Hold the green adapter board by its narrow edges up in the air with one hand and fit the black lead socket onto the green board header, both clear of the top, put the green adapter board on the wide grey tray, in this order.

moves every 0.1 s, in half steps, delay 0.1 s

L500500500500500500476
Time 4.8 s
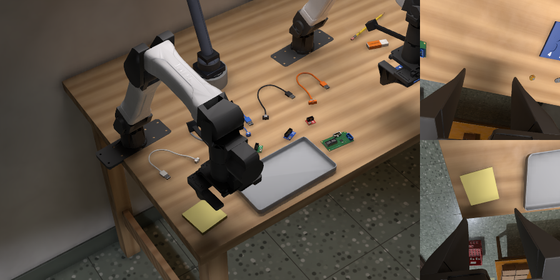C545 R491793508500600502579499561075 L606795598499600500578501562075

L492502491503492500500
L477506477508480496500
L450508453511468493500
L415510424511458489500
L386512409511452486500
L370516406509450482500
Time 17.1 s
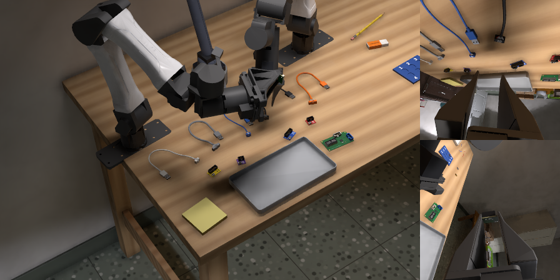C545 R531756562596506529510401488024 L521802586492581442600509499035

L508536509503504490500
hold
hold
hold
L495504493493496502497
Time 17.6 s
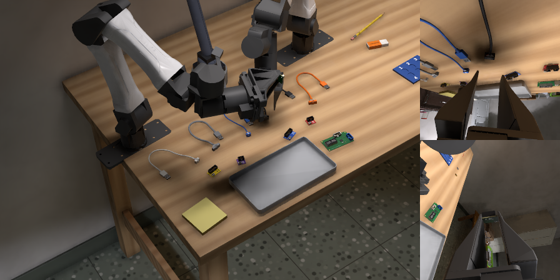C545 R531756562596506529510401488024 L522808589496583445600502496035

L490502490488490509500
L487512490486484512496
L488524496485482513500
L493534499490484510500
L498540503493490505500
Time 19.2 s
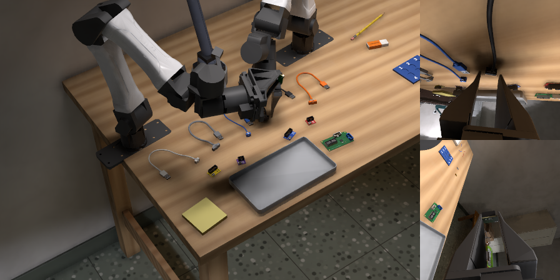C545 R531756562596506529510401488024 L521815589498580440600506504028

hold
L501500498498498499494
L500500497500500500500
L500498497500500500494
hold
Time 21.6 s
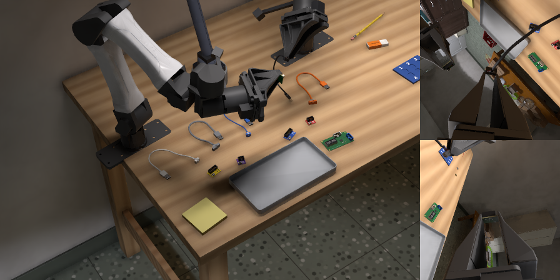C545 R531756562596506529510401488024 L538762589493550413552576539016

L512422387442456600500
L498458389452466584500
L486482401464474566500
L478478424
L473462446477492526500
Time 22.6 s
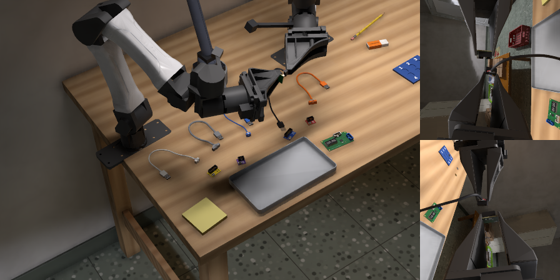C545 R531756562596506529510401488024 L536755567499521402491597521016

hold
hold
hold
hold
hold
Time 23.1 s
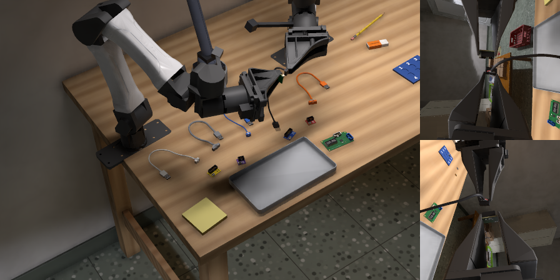C545 R531756562596506529510401488024 L536755567499520402491598520016

hold
hold
hold
hold
hold
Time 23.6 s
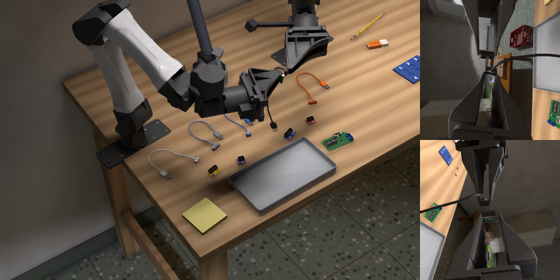C545 R531756562596506529510401488024 L536755567499520402491598520016

hold
hold
hold
hold
R510496503503502500500 L495478496495502506500
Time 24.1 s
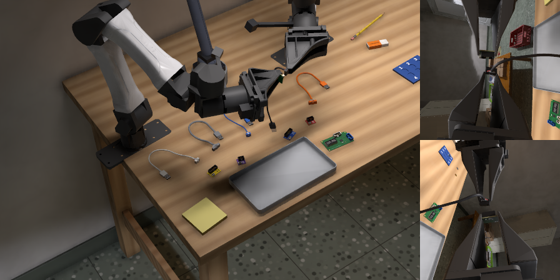C545 R531756562596506529510401488024 L536755567499520402491598520016

R513498505506502502500 L491482498497504510500
R517500511 L490482500497504513500
R517500511508500503500
R514500508 L491484498
R513498505 L494486498498502509500
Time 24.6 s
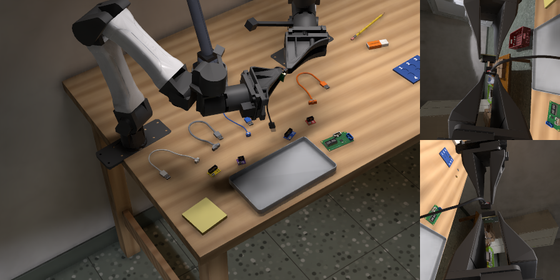C545 R532756563595507529511402486024 L536754567498520402488597520016

L494486498
R510494500503500500500
hold
R507494498
hold
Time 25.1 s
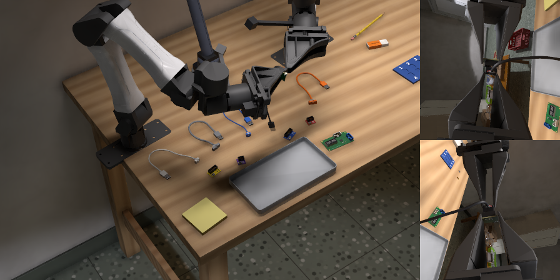C545 R533757564595507530512402485024 L536754567497520402486597520016

R505490504 L492484497496504502500
R504488508501498498500 L490480497495506503500
R504484508501496496500 L485474496492506504500
R507482508 L484470495491506505500
R508488506 L484468495491506505500
R509494505501498498500 L480464497
R513504500502502501500 L473452499487510507500
R514512495502504504500 L466436501483512509500
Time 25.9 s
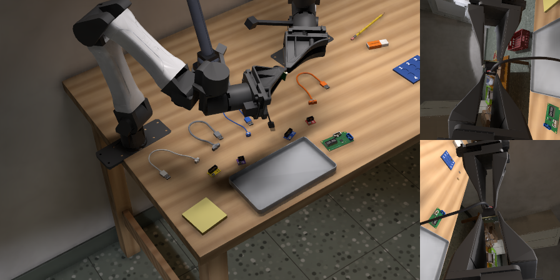C545 R533757565595507530512402484024 L535754567496520402486597520016

R514518498504502508500 L467418500476512512500
R509524502505500509500 L467406500470514512500
R506526502508496506500 L462418503469522514500
R500526503510494503500 L457438507470530515500
R497522510513486500500 L464466504478530516500
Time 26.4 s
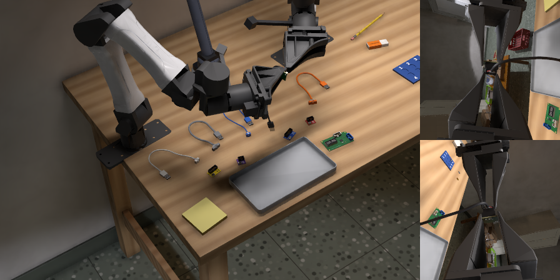C545 R533757565595507530512402484024 L535754567497519402486597520016

R492520517512480497500 L470490502485530513500
R491522518512480501500 L472498503
hold
L474484505
R492506517 L474480505489516507500
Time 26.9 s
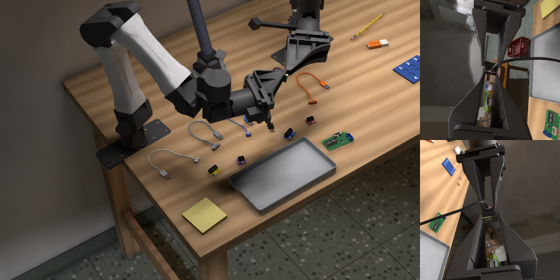C545 R533758565593503536511402481024 L535755567490517402484597518016

hold
hold
hold
R495504532502486497500 L469504501498514506500
R493496551502480494500 L460522499503516505500
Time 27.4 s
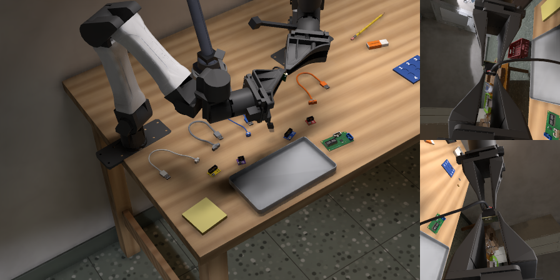C545 R533758565593502537510402481024 L535755567489516402483597518016

R488492574501468493500 L443534501507522508500
R482492595499460492500 L425544505509530507500
R478490600499456492500 L423542508511532506500
L423540511
hold
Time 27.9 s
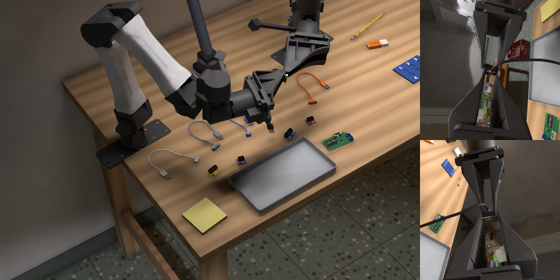C545 R533759566593502537510403480024 L534756566488516402482597518016

hold
hold
hold
R488488561499472494500 L462516506503516502500
R496494528500488497500 L492502501499502502500
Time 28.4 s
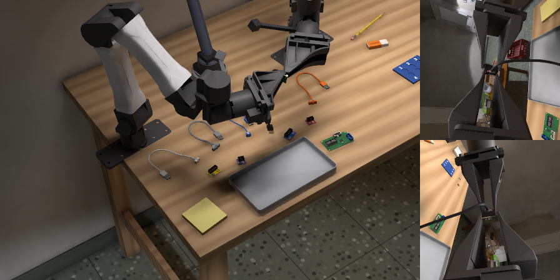C545 R533759566593502537510403480024 L534756566488516402482597518016

R502502497502502501500 L511498499499492502500
R508508471503514502500 L522496497497486500500
R509508466503516502500 L524498498
hold
hold
R506506479503510502500 L513498500
R504502495503502500500 L502500501499498502500
R501498511501496498500 L489502501499504502500
R502498514501494498500 L488502503
hold
R501498508
hold
R501498508501496498517
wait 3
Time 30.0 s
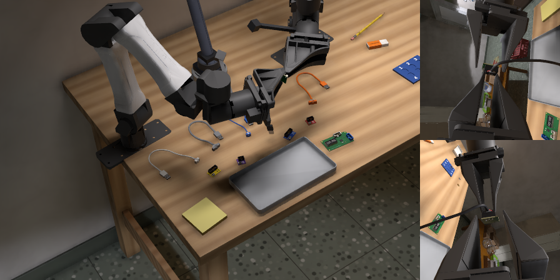C545 R533759565593502535510403480040 L534756566490516402482597518016

R498500503
R476504502503494502500
R451508492503492505500
R419510470502496507500
R397508447503502505500 L494502501
R386504429502510504500 L498504496503504492500
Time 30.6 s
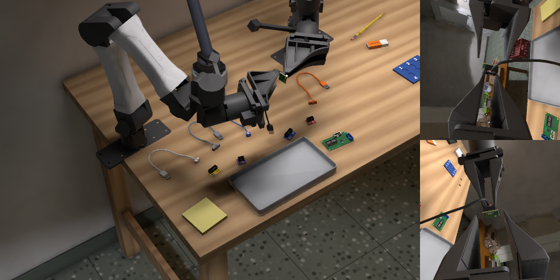C545 R528759562594503535511403479041 L534756566490516402482597518016

R382504423503514502500 L500508490506504482500
R379506424503520502500 L499510479513508467500
R379506431504522501500 L496512466517512455500
R388508445504522501500 L496508456520518439500
R401508461503518500500 L499510449525524426500
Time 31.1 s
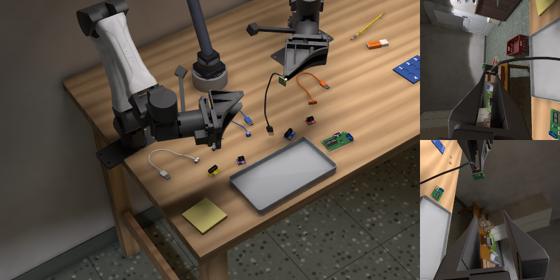C545 R507758543599503516507403478041 L534757563490521403494597522016

R426508478503514500500 L509516443529532411500
R447508489503510500500 L517520440534538402500
R470508499 L526522441534544397500
L531524448534548397500
L533530457535550403500
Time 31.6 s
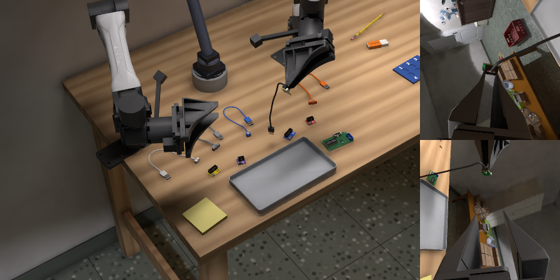C545 R495759536600503505504403477041 L536752549489536407542586528016

L533532467533550412500
L531534476532546423500
L531534483528542435500
L529532489523536447500
L526526493519530459500
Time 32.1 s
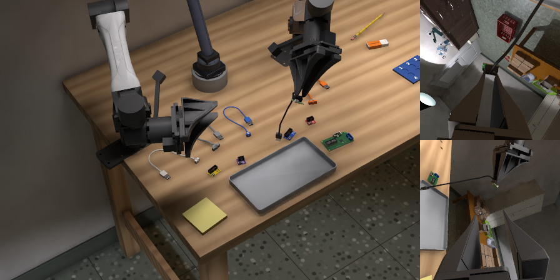C545 R495759537600503505504403477041 L540751539488551415581554521016

L522520494515522471500
L516512495
hold
L507508501505506494500
L504510501
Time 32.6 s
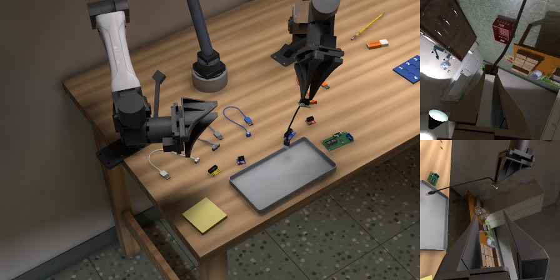C545 R495759537600503505504403477041 L543752537488557418590541515016

hold
hold
hold
L503510500504502498500
L501520498507506491500
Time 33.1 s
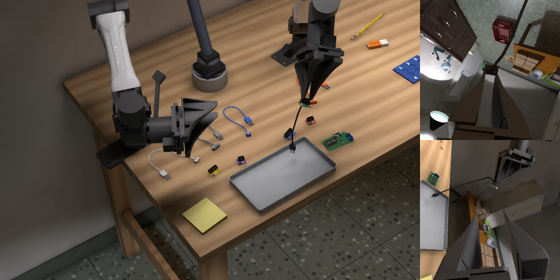C545 R495759537600503505504403477041 L543752537488557419590540515016

L498536496512510481500
L494566495519518472500
L488598493527524463500
L466628491533530457500
L441644487536532457500
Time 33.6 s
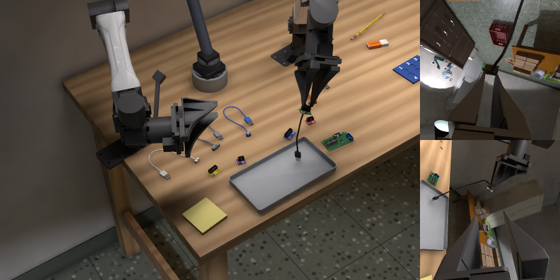C545 R495759537600503505504403477041 L542759536489563423595530511016

L416640478528530461500
L401630471519526466500
L397620470512524471500
L406612465506522477500
L438608446499516482500
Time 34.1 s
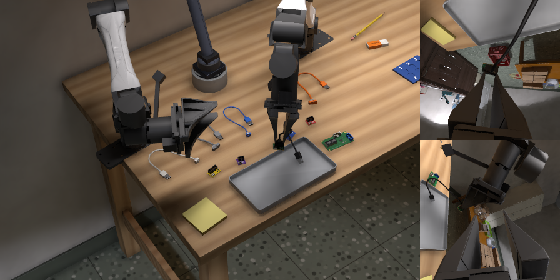C545 R495759537600503505504403477041 L527782534489576436599512498016

L473608433495510486500
L499604430495506493500
L515596435497504498500
L520590452498502499500
L517584468500502500500
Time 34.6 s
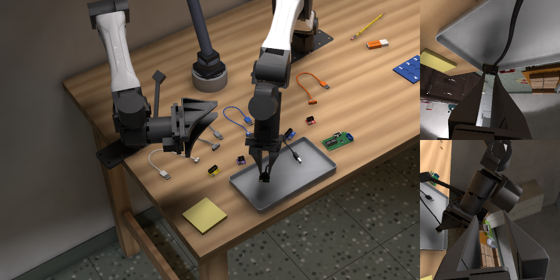C545 R495759537600503505504403477041 L519805527490580441599505490016

L512568479500502500500
L504556488503502500500
L501548493
hold
hold
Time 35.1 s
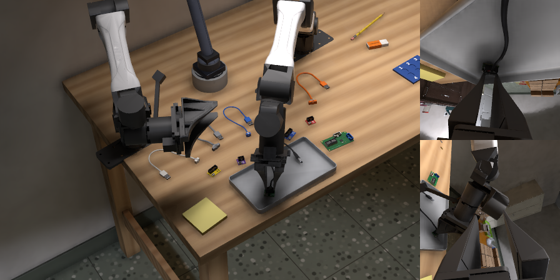C545 R495759537600503505504403477041 L521812524491580441599505491016

hold
hold
hold
hold
hold
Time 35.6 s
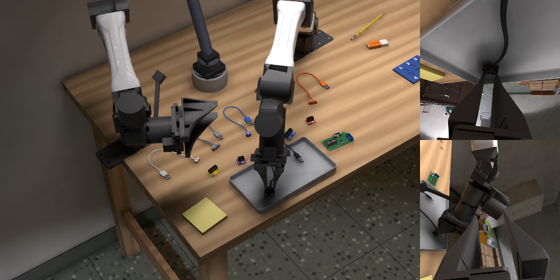C545 R495759537600503505504403477041 L521812524491580441599505491016

hold
hold
hold
hold
hold
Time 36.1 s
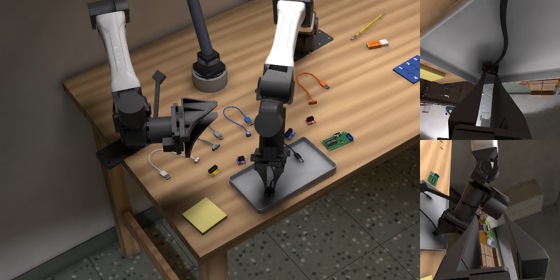C545 R495759537600503505504403477041 L521812524491580441599505491016

hold
hold
hold
hold
hold
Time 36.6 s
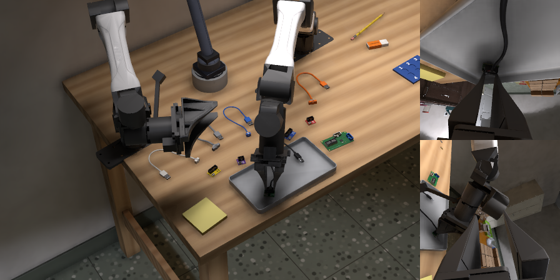C545 R495759537600503505504403477041 L521812524491580441599505491016

hold
L502520497503502500500
L504512498500500500522
L504510498
hold
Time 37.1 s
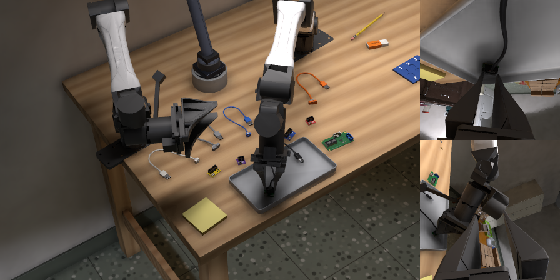C545 R495759537600503505504403477041 L521812524491580441599505491020

hold
hold
L504512501
L505510504503500500500
L508488516
L511460531506500499500
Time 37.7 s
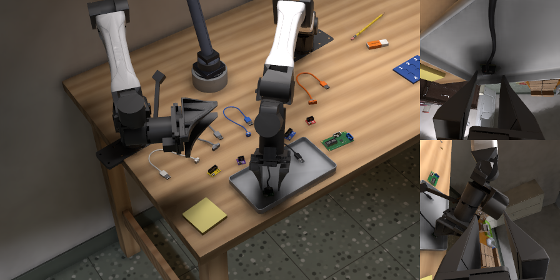C545 R495759537600503505504403477041 L521812524491580441599505491038

L519428553
L526394577503500500500
L533370594
L536368604
L534392603
